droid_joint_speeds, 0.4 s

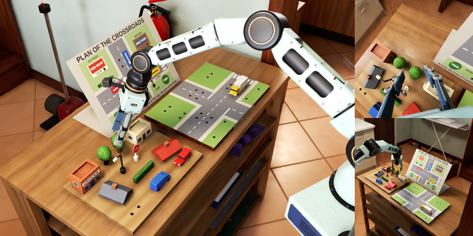R joints -12 60 31 67 -15 42 -37, 616 401 104, 12 37 -92, 95 -30 0, 62. Torso joints 435. Camera -303 675 985, 66 -35 -66, -48 -88 -2

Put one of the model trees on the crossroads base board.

[-0.01, 0.07, -0.02, -0.03, -0.01, -0.04, -0.01, 0.55, 0.000]
